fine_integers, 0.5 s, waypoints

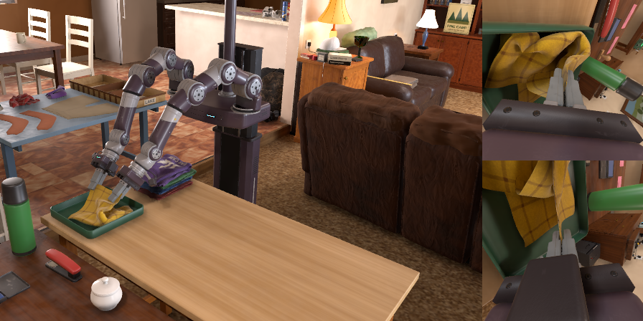R 679 -73 880, 73 14 -67, 67 -1 74, 6. L 690 56 880, 73 -16 -67, 68 -1 74, 7. Base. Camera 1645 1269 1711, -75 -52 -40, -58 81 5
67929,-7304,88019,17214,18116,9032,590,69034,5631,88024,17515,16173,6061,684,0,0,0

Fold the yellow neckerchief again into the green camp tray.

66057,-7300,85348,17762,18470,8440,49,67255,5548,85472,17935,16708,5603,674,3,-10,0
